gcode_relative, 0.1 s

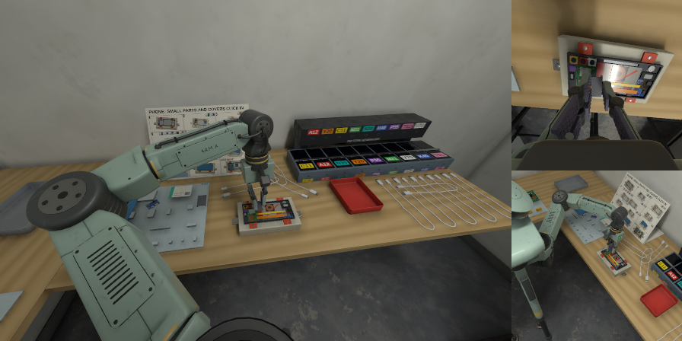R 628 -74 87, -11 -3 -99, 13 -99 1, 16. Base. Camera 241 -11 518, 78 -11 -62, -14 -99 0

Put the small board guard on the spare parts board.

G91 G1 X4.4 Y22.3 Z-1.2 A-0.2 B0.3 C-0.8 S12.4
